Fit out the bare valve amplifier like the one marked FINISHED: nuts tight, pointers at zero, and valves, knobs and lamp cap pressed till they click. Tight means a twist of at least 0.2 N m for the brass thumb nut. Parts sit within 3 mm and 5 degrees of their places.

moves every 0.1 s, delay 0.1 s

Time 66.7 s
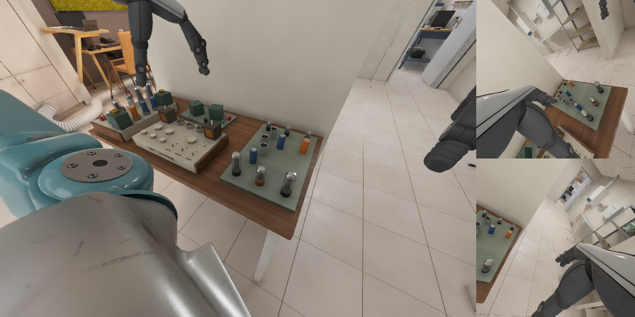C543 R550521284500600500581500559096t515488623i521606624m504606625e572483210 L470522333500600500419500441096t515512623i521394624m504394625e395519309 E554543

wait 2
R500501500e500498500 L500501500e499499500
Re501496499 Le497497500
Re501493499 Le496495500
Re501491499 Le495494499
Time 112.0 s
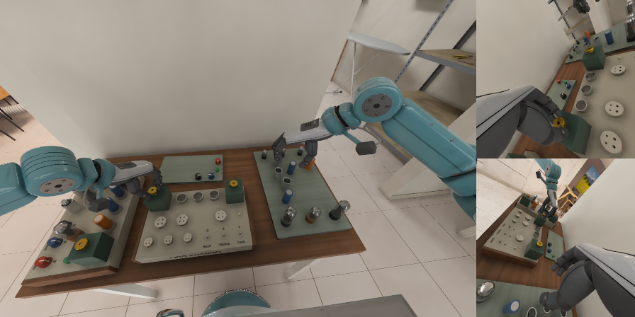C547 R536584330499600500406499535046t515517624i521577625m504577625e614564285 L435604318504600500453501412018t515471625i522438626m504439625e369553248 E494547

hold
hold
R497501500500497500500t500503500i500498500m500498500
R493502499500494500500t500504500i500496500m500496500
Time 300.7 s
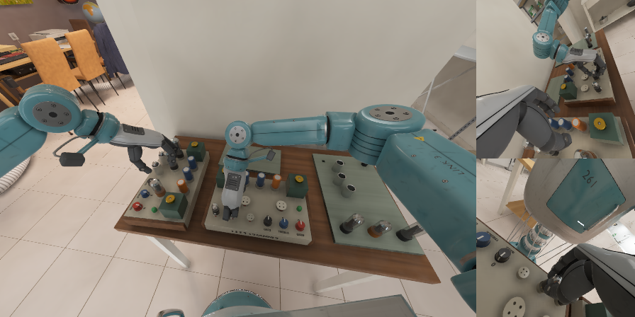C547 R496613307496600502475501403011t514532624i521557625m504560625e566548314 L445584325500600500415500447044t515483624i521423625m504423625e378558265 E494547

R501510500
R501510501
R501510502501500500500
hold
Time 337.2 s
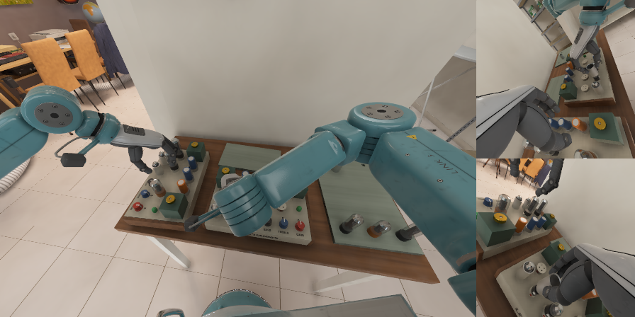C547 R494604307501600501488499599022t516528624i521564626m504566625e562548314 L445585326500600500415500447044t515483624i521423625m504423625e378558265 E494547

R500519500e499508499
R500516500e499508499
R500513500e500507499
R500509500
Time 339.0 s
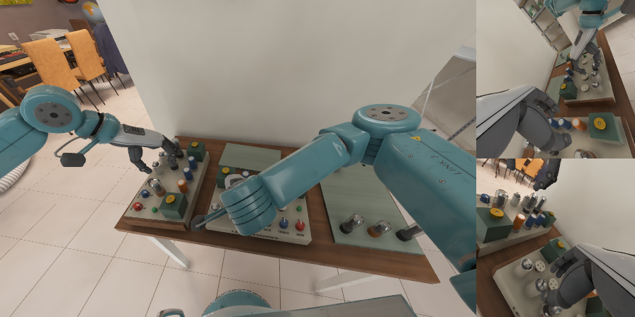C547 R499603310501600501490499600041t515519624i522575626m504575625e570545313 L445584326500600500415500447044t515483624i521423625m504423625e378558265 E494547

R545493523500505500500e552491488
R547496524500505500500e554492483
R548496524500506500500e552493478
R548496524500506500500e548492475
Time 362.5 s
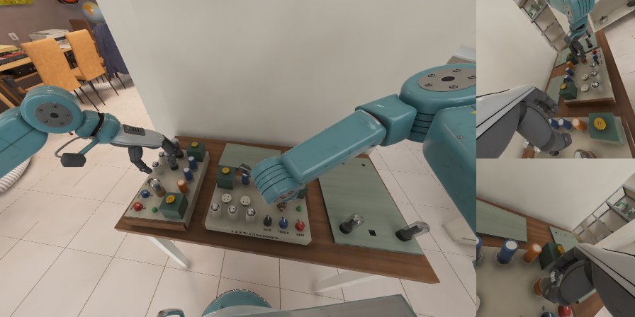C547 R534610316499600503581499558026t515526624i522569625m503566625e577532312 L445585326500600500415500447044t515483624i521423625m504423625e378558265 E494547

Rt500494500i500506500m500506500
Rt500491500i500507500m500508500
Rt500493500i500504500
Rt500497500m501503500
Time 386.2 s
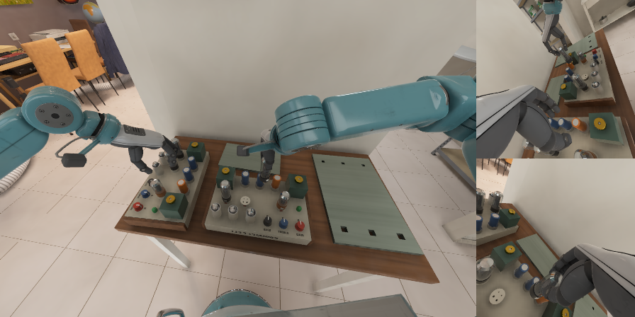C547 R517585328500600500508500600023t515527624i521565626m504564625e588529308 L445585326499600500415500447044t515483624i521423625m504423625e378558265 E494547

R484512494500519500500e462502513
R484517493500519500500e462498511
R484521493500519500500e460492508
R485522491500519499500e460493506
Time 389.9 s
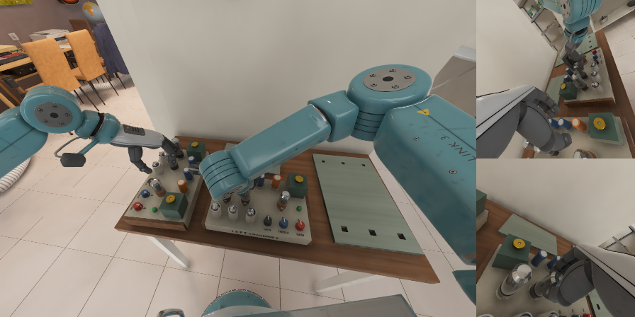C547 R505605320499600503561498579022t515527624i521564625m504564625e556533314 L445584326500600500415500447044t515483624i521423625m504423625e378558265 E494547

R500501501t501508498i500495499m500498499
Rt500499500i500501500m500501500
Rt500499500i499501500m500501500
Rt500499500i499502500m500502500
Rt500499500i500502500m500502500
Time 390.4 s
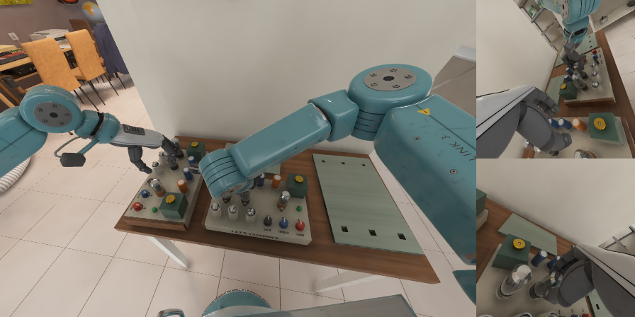C547 R505604320499600503561498579026t514524624i521566626m504565625e556533314 L445584326500600500415500447044t515483624i521423625m504423625e378558265 E494547

Rt500495500i500506500m500507500
Rt501493500i500508500m500508500
Rt501494500m500507500
Rt501498500i500503500
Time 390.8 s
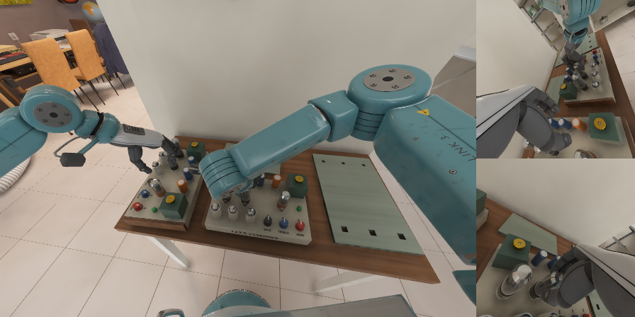C547 R505605320499600503561498579035t514521624i521571626m504571625e556533314 L445584326500600500415500447044t515483624i521423625m504423625e378558265 E494547

hold
Rt500501500
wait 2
R500499500
R500494500
R500487500t500498500i500503500m500503500
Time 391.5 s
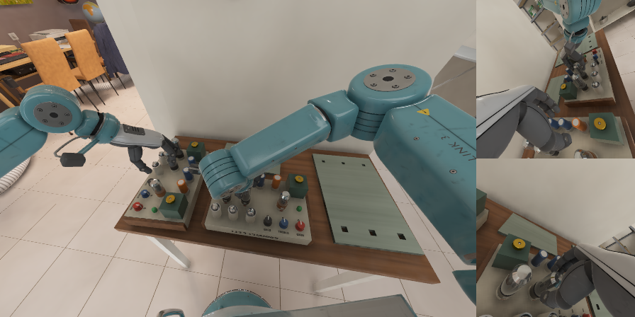C547 R505604320499600503561498579041t515519624i521574626m504574625e556533314 L445584326500600500415500447044t515483624i521423625m504423625e378558265 E494547

R501477500t500492500i500508500m500508500e504483498
R503469501500499500500t500491500i500509500m500509500
R508469503501496500500m500507500
R515476505500492500500e522475494
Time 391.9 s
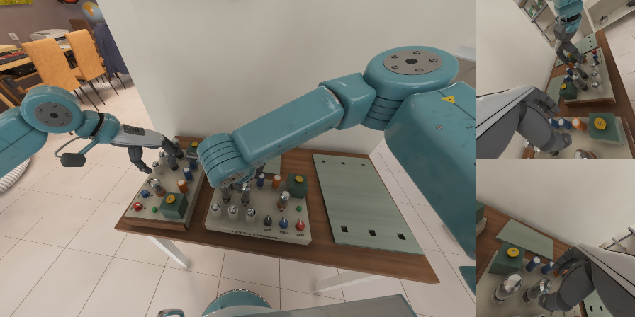C547 R506593321499600503559498581057t515511624i521583626m504583625e560525313 L445585326500600500415500447044t515483624i521423625m504423625e378558265 E494547

R523485507500487499500e532474492 Le499499499
R529492509500483499500e542482490
R532496510499482499500e549491488
R533496510499482499500e553497485
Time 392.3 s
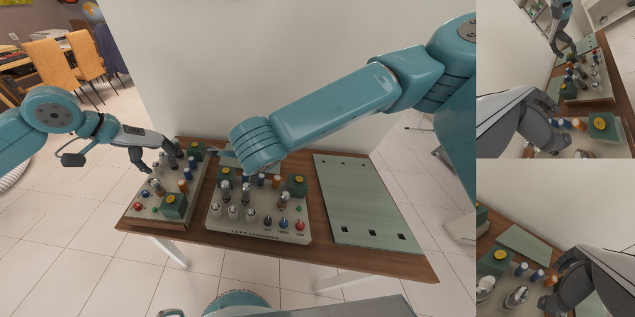C547 R518588324499600503540498592059t515510624i521584626m504584625e576517309 L445584325500600500415500447044t515483624i521423625m504423625e378558265 E494547

R532496510500481500500e556506482
R532496510500481500500
R533496509500482499500
R533496510500482499500
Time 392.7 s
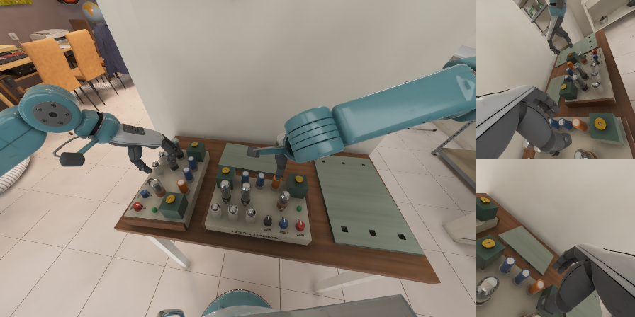C547 R529586328499600502517498599059t515510624i521584626m504584625e594519303 L445584326500600500415500447044t515483624i521423625m504423625e377558265 E494547

R533496510500481499500
R533496510500481500500
R533496510499482500500
R532496510499482499500
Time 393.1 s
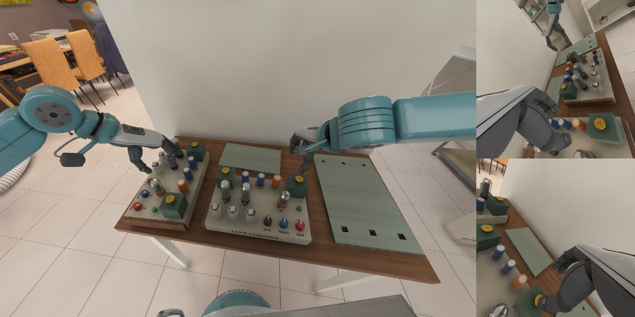C547 R543585332499600502490498599059t515510624i521584626m504584625e614524288 L445584325500600500415500447044t515483624i521423625m504423625e377558265 E494547

R532496510500481499500e526510464
R533496510500481500500
R533496510500481500500
R533497510500481499500
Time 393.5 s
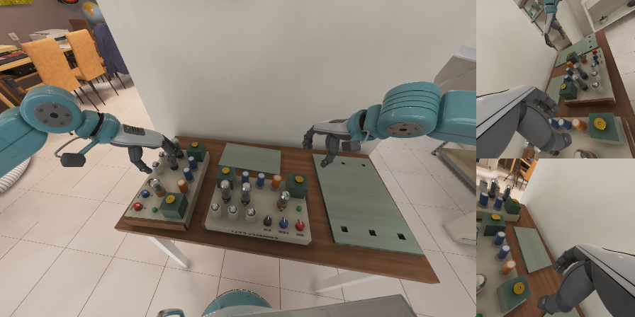C547 R557583336499600501464499593059t515510624i521584626m504584625e626529273 L445585326500600500415500447044t515483624i521423625m504423625e378558265 E494547

R532496511500481499500
R532495510500481500500
R533496510500481500500
R533496510500481499500
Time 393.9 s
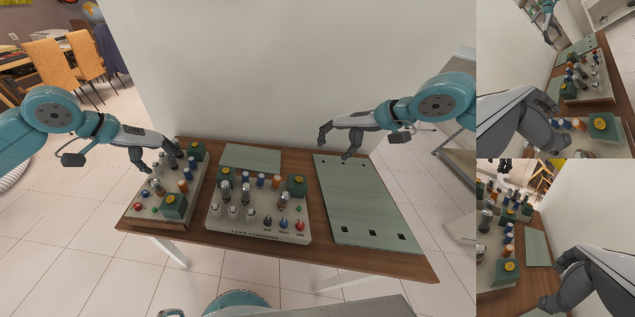C547 R570582340499600500440499580059t515510624i521584626m504584625e630533265 L445585326500600500415500447044t515483624i521423625m504423625e378558264 E494547

R531496510500482499500
R528497509500483499500
R521498506500487499500
R514499504499492499500
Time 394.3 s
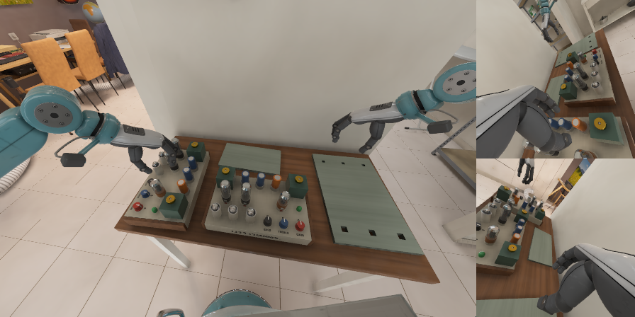C547 R583580344500600500422500562059t515510624i521584626m504584625e630534265 L445585326500600500415500447044t515483624i521423625m504423625e378558264 E494547

R507499502499496499500
hold
hold
R500500500
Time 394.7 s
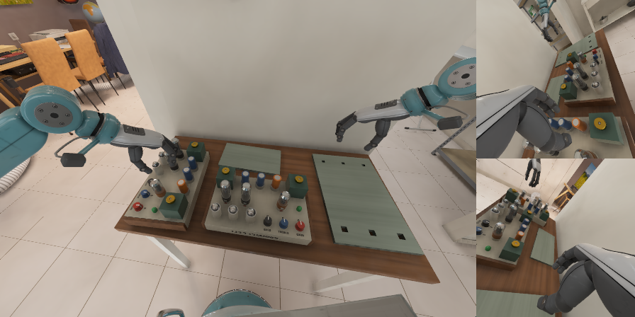C547 R586580345500600499419501558059t515510624i521584626m504584625e629534267 L445585326500600500415500447044t515483624i521423625m504423625e378558264 E494547

hold
hold
hold
hold
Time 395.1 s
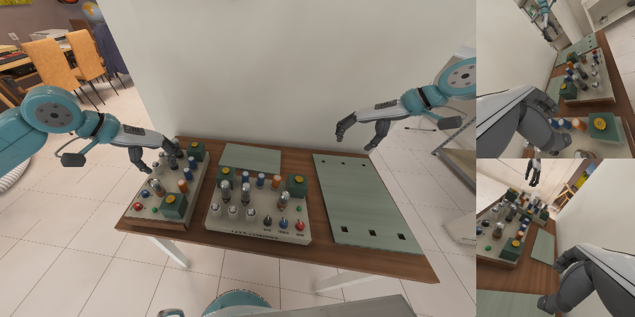C547 R586580345500600499419501558059t515510624i521584626m504584625e629534267 L445585326500600500415500447044t515483624i521423625m504423625e378558265 E494547

hold
hold
hold
hold
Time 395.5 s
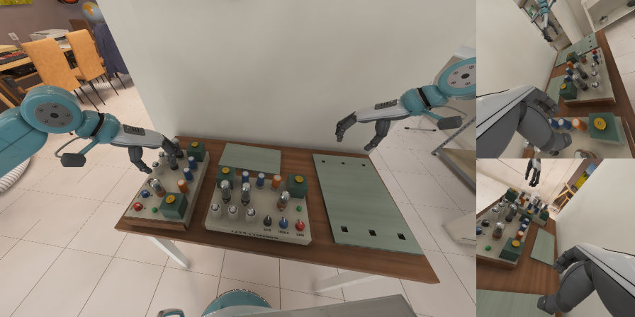C547 R586580345501600499419501558059t515510624i521584626m504584625e629534267 L445585326500600500415500447044t515483624i521423625m504423625e378558265 E494547

done
